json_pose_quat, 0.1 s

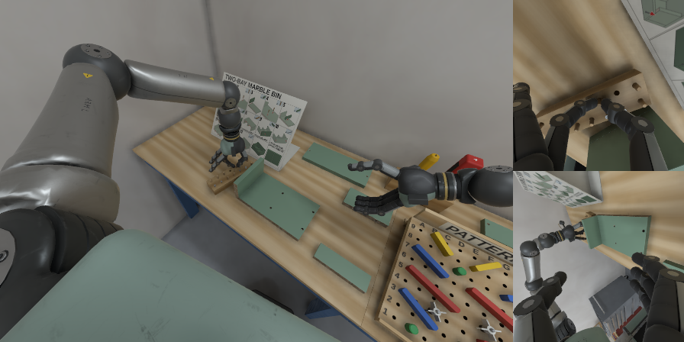R 496 -87 228, -2 86 -50, -23 -49 -84, 97, tips 0 -58 145, 23 57 147, 0 57 147, -23 57 147. L 555 337 50, -1 0 -100, 56 -83 0, 3, tips 0 12 145, 23 -98 133, 0 -8 147, -23 -98 133. Base. Camera 125 33 637, 57 27 -77, 43 -90 0
{"right": {"position": [0.496, -0.087, 0.228], "rotation": [0.494, -0.862, 0.092, 0.067], "gripper": 0.097, "thumb": [0.000, -0.058, 0.145], "index": [0.023, 0.057, 0.147], "middle": [0.000, 0.057, 0.147], "ring": [-0.023, 0.057, 0.147]}, "left": {"position": [0.555, 0.337, 0.050], "rotation": [0.001, -0.956, -0.292, 0.003], "gripper": 0.003, "thumb": [0.000, 0.012, 0.145], "index": [0.023, -0.098, 0.133], "middle": [0.000, -0.008, 0.147], "ring": [-0.023, -0.098, 0.133]}, "base": [0.000, 0.000, 0.000]}

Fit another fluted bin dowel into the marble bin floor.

{"right": {"position": [0.496, -0.087, 0.229], "gripper": 0.098, "thumb": [0.000, -0.059, 0.145]}, "left": {"position": [0.555, 0.337, 0.051], "gripper": 0.000, "thumb": [0.000, 0.005, 0.143], "index": [0.023, -0.092, 0.138], "middle": [0.000, 0.002, 0.142], "ring": [-0.023, -0.092, 0.138]}, "base": [0.000, 0.000, -0.001]}
